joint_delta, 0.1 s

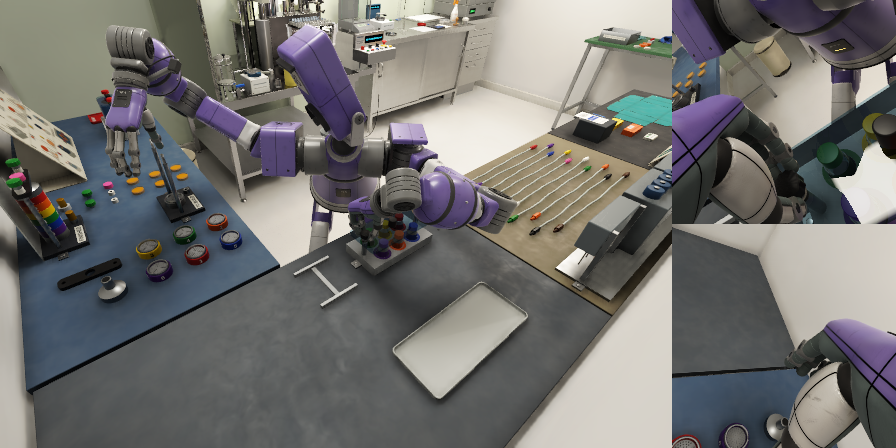R joints 54 118 23 90 -64 90 -169, 402 -418 307, 0 0 -100, 100 0 0, 96, tips 15 -12 123, 21 106 124, 4 106 125, -13 107 122. L joints 128 38 -65 107 133 -97 -59, 385 68 102, 0 -1 -100, 75 66 -1, 21, tips 16 -28 124, 24 -64 125, 6 -64 125, -10 -43 56. Torso joints 250. Base. Camera 1034 27 672, -77 -4 -64, -6 100 1

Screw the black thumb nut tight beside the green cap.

R501498499503499499502500 L505531494532481550571502t500500500i500499500m500499500r500501500 T501 B500500500
